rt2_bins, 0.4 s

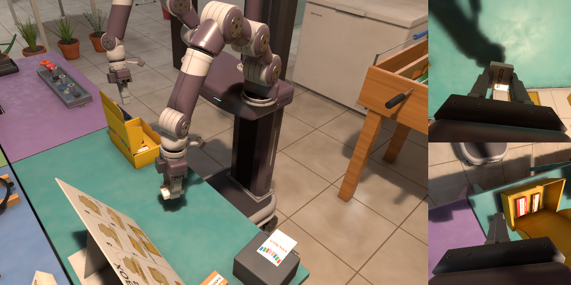R 400 -185 116, 7 33 -94, 0 94 34, 0. L 493 292 86, 10 -2 -99, 21 98 0, 44. Base. Camera 813 880 765, -49 -62 -61, -79 61 2

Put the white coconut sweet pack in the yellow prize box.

0 128 128 128 128 128 128 255 124 114 128 128 128 133 147 128 128 128
